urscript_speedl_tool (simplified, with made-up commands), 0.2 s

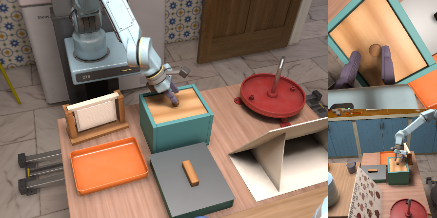R 47 692 817, 54 84 -7, -11 -1 -99, 40. Base. Camera 878, 1 67 74, 100 -2 0

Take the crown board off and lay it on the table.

speedl(in_tool([-0.035, -0.006, 0.068, 0.00, 0.00, 0.00]), a=5)
rq_move(114)
set_base([0.000, 0.000, 0.00])
